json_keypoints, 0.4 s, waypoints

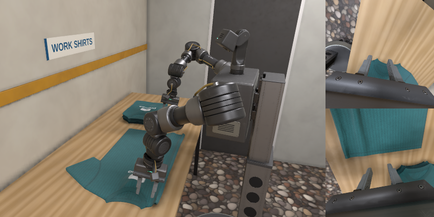R 471 -191 142, 17 5 -98, 95 27 18, 44. L 252 553 143, 17 5 -98, 94 28 18, 43. Base. Camera -82 1226 749, 36 -87 -35, -92 -39 3
{"right": {"points": [450.4, -197.6, 259.6, 440.7, -199.9, 135.9, 500.8, -182.5, 147.2]}, "left": {"points": [230.9, 547.3, 260.8, 281.4, 562.2, 148.4, 221.6, 544.5, 137.1]}, "base": [0.0, 0.0, 0.000]}

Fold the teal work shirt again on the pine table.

{"right": {"points": [450.4, -196.0, 259.6, 440.7, -198.5, 135.9, 500.8, -181.1, 147.1]}, "left": {"points": [229.9, 548.9, 260.4, 280.7, 563.7, 148.2, 220.8, 546.1, 136.7]}, "base": [59.2, 3.9, 0.137]}
